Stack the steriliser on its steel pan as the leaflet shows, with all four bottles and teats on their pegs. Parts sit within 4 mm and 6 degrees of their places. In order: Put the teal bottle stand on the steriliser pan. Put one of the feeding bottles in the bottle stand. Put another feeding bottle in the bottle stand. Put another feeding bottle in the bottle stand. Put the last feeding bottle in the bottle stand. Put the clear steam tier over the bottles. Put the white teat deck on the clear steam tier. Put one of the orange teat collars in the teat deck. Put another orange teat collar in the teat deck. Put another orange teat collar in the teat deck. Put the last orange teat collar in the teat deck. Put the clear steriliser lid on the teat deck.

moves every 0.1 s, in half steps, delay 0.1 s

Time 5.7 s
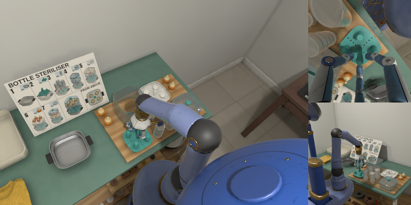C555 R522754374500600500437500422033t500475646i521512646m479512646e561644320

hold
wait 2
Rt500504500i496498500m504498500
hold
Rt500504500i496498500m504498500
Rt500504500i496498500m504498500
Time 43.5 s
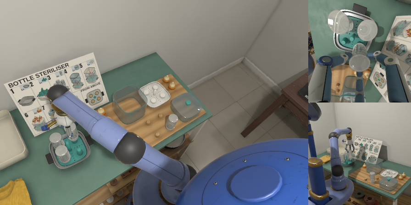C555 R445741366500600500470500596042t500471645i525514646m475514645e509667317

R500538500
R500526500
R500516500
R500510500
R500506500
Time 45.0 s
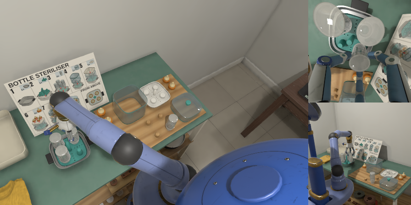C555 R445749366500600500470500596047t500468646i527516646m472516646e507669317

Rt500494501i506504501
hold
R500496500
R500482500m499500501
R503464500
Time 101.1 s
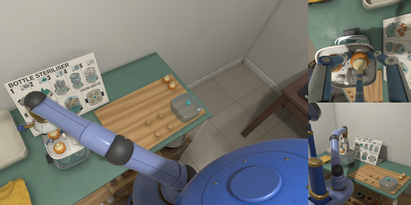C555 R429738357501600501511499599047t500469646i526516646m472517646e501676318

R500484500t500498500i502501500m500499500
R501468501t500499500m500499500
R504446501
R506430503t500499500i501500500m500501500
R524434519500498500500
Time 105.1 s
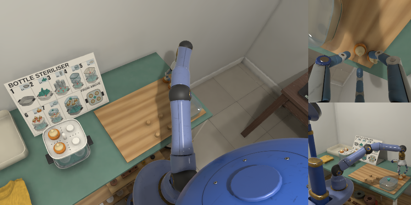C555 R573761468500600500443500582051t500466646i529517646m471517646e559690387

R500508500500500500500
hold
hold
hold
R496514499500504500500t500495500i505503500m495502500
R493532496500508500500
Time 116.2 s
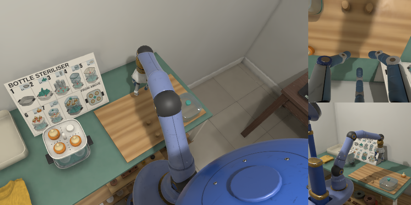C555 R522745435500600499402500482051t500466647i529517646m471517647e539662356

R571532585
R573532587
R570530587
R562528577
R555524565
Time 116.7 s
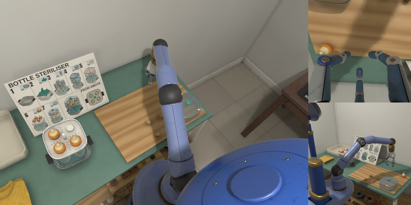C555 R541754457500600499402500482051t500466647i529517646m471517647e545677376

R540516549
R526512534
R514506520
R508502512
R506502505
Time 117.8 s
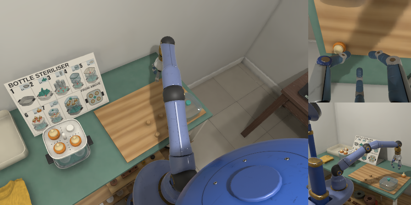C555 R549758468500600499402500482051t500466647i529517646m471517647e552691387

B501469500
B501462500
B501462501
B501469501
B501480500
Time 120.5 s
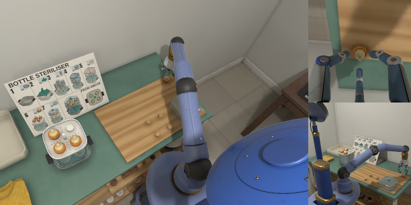C555 R564768480500600500402500482058t500463647i532518646m468518647e567692399

R500542500
R500530500501500501500
R499518499
R500510500
R499506501
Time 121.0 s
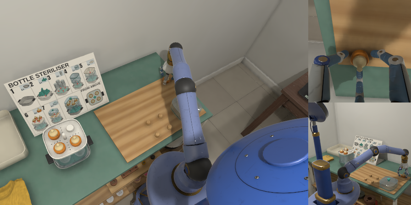C555 R564776480500600500402500482062t500461647i534519646m466519647e567694400

hold
hold
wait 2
Rt500504500i498499500m502499500
Rt500509500i493496500m507496500
Rt500512500i490494500m510494500
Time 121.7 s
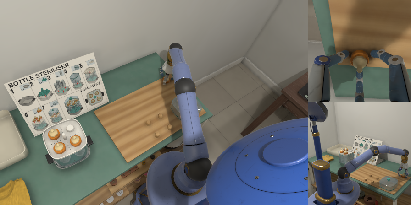C555 R564777480500600500402500482059t500464647i533519646m467519647e566695400

Rt500506500i491495500m509495500
Rt500504500i496498500m505497500
Rt500507498i494497498m507496498
Rt500517493i481489491m519489491
Rt500525488i471483484m529484483
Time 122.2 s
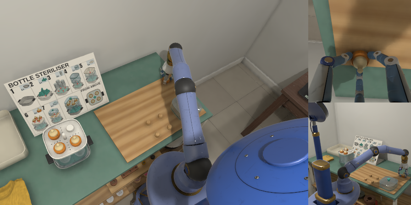C555 R564777480500600500402500482042t500473647i526515647m474515647e566695400

R500496497t500521491i475485487m526485486
R497482495t500519492i477486488m524486488
R489466488t500518492
R470456471500502500500m523487488
R449448452500504500500
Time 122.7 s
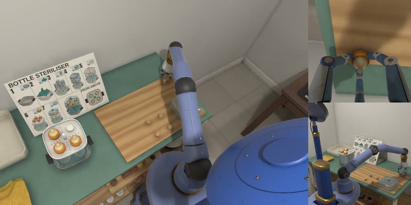C555 R563773479500600501402500482040t500474646i525515646m475514646e566692399

R433454437499506499500
R425462431499506499500
R421468427e457446440
R422468425499506501500e460452440
R421468424497508500500
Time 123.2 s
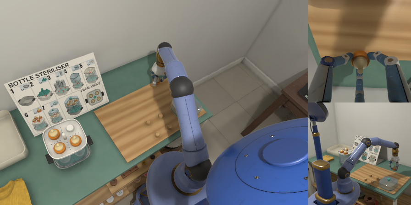C555 R545762461500600501401501487040t500474646i525515646m475514646e557675385

R421468427497508500500
R421468427497506500500
R422470428499506501500
R421470427500506500500
R421470427499508499500
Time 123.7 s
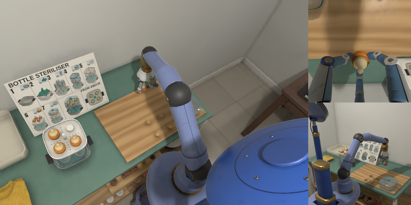C555 R524753442500600501400500493040t500474646i525515646m475514646e550665369

R421468427497508500500
R421470427497508500500
R424468426499508501500
R424470426499508501500e481488456
R424470426499506501500
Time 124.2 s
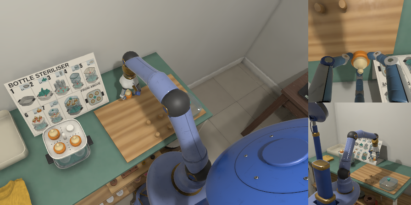C555 R504745422500600501400500501040t500474646i525515646m475514646e546660356

R421470427499506499500
R422468428499508499500
R422470428499508501500
R422470428499506501500i478485488m524488488
R424470426499506501500
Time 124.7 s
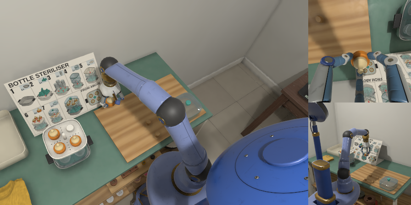C555 R483737403500600501400500508040t500474646i525515646m475514646e541659347

R424470426499506501500
R422470428500506500500
R421470427500506500500
R421470427499506501500
R424472426499506501500
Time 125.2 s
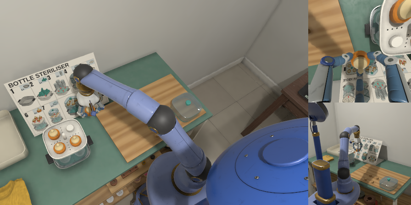C555 R462729383501600501401500513040t500474646i525514646m476515646e533662341

R425480431499506501500
R434496439
R448510451499502501500
R469518472
R484522485i476486488m524486488e485514489
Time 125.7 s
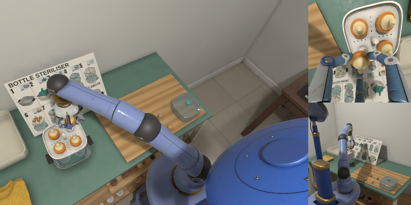C555 R446727367500600500401500517040t500474646i525514646m476515646e522671337

R494518495500500500500e492508491
R499512499
hold
hold
hold
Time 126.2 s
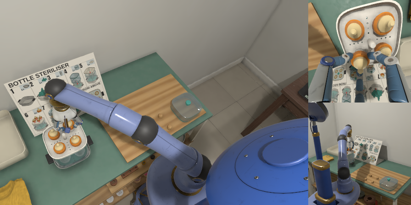C555 R445731366500600500401500517040t500474646i525515646m475514646e520673336

R500500500
hold
R500508500
R500520500
R500528500
R500526500
R501520501
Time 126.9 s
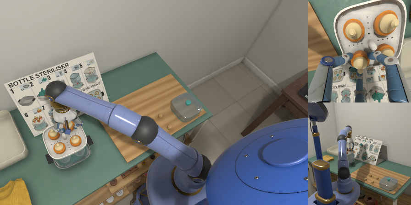C555 R445734366500600500401500517040t500474646i525515646m475514646e520673336

R501514501
R500510500
hold
hold
Rt500509497i488492495m513493495
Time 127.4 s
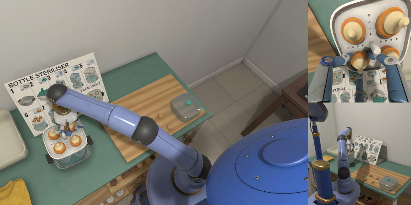C555 R445738366500600501401500517042t500473646i526515646m475515646e520673335

Rt500499500i499500500m501500500
Ri501500500m499500500
Rt500499500i501501500m499501500
Rt500499500i501501500m499501500
Rt500498500i502501500m498501500
Rt500496500i503502500m497502500
Rt500497500i502501500
Rt500499500i500500499
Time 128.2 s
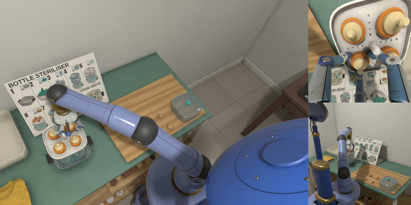C555 R445738366500600500401500517049t500469647i529517646m472516646e520673335

Ri499499500m498501500
R501490501
R501472501
R503450500t500499500m500499500
R503434500t500498500i501500500m501499500
R519434506500502500500
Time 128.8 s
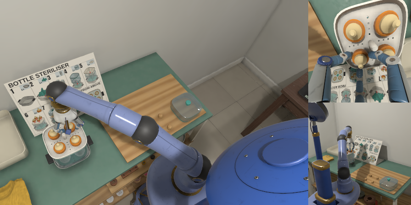C555 R445734366500600500401500517050t500468647i528516646m470518646e521673336

R543446517499504499500i501501500
R571464529499506499500
R591482536500506500500
R603494541500508500500
R607498542500510500500
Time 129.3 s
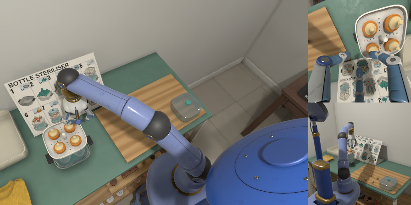C555 R458721372500600500402500521051t500466647i529517646m471517646e532662336

R606500544500510497500
R606500544500510497500
R604500542500510497500
R606502544501512499500
R603504544501512499500
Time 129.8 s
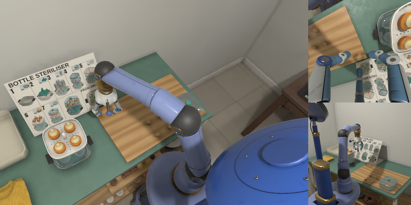C555 R483721382499600500404499529052t500466647i529517646m471517646e552650335

R604506542499512499500
R604508542499512499500
R606510544500512497500
R603514544500512497500
R602518542500512497500
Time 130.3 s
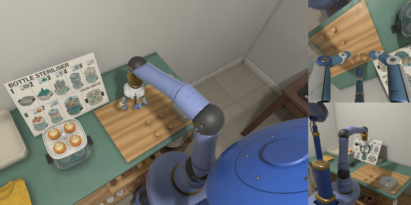C555 R514723395499600500408499540052t500466647i529517646m471517646e568646334

R602520542501512499500
R604520542500512500500
R603524541500512500500
R603528544500512497500
R602530542500512497500
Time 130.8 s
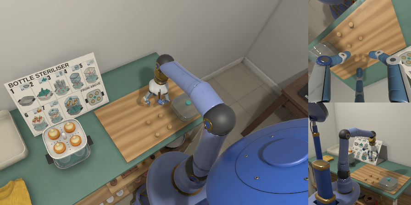C555 R538728405499600499413499549052t500466647i529517646m471517646e575645335

R600530541501512499500
R600530541501512499500e486504522
R600532541501510499500e476508532
R599532543501510499500
R600532541501510499500
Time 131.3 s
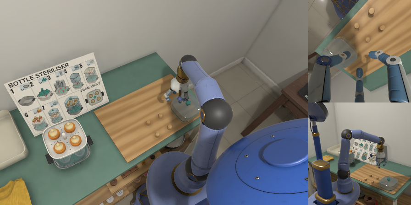C555 R567737417499600499419500558052t500466647i529517646m471517646e573646341

R593532540501508499500
R577534534501506499500
R555532522
R532528512501502499500
R515522508
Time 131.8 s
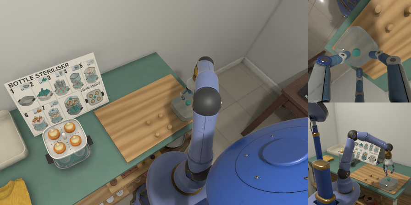C555 R589745426499600499423500563052t500466647i529517646m471517646e569650354

R504516504
R501508501
hold
hold
hold
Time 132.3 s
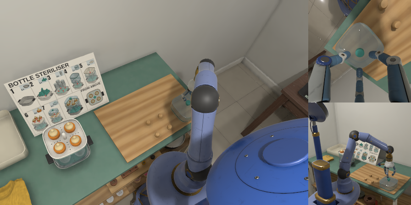C555 R591749427500600500423500564052t500466647i529517646m471517646e569652357

R499514499t500501500i499499500m501500500
R499528499t500507498i491495497m508495497
R500536500t500502500i498499500m501499500
R500536500t500505499i494496499m506497499
R500530500t500498501i502501502m498501502
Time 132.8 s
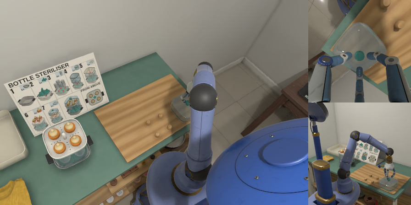C555 R591755427500600499423500564043t500470646i525515646m475514645e568653359

R500522500i502501501m498501501
R500514500t500498501
R500508500
hold
hold
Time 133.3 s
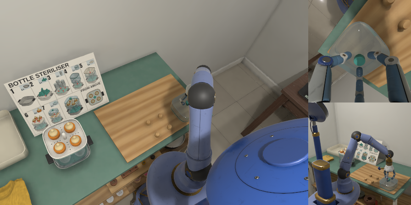C555 R591760427500600500423500564046t500469647i527515647m473515646e567654361

R500500500
hold
Rt500503500i498499500m502499500
Rt500509500i493496500m507496500
Rt500512500i490494500m510494500
Rt500511500i489494500m510494500
Rt500504498i494497498m505497498
Rt500512493i485491491m515492491
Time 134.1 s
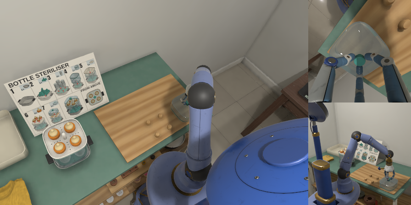C555 R591760427500600500423500564026t500480647i518511647m481511647e567654361

Rt500522487i474485481m527485481
Rt500526484i469482476m532482476
R499496499
R494482497m531482476
R486464495
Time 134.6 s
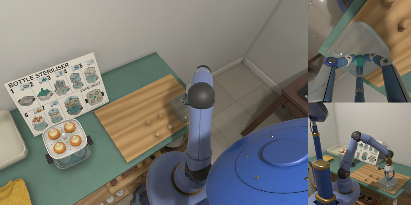C555 R591760427500600500423500564022t500482645i516509645m483510645e567654361

R462448485i469482476
R438442474
R416444465500502500500
R406452464
R400456462
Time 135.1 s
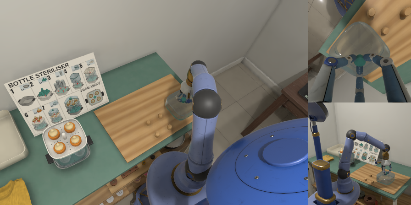C555 R579747422500600500423500564022t500482645i516509645m483510645e569649349

R400458462499502501500
R401458460
R400458462499502501500
R399458460
R400460462499502501500
